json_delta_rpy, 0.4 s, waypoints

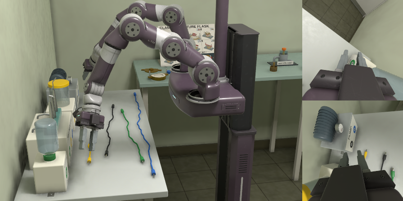R 526 -442 195, 37 -52 -77, -92 -34 -21, 29. L 517 304 162, 16 58 -80, 84 34 42, 29. Base. Camera 439 1632 843, -11 -93 -36, -99 13 -2

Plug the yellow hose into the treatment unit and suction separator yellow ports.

{"right": {"position": {"x": -15.0, "y": -18.6, "z": -100.4}, "rotation": {"roll": -1.5, "pitch": 9.5, "yaw": -17.5}}, "left": {"position": {"x": 8.6, "y": -151.4, "z": -73.3}, "rotation": {"roll": 0.6, "pitch": 20.6, "yaw": -17.0}}, "base": {"forward": 0.0, "left": -0.1, "turn_left": 0.0}}
